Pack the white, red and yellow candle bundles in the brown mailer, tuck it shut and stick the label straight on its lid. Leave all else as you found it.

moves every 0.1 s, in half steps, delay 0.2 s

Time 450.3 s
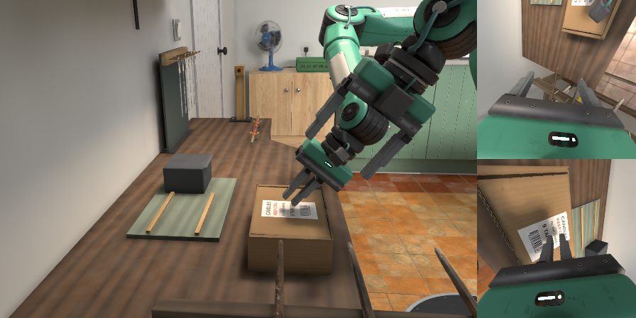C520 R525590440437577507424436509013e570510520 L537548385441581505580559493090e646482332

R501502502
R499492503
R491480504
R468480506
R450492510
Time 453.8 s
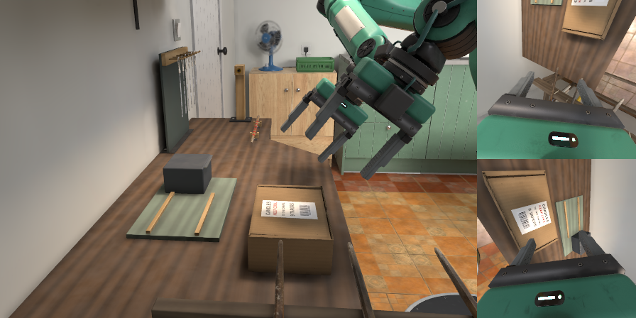C520 R535562445436577507424436508090e571490530 L537548385441581505580559493090e646482332

done
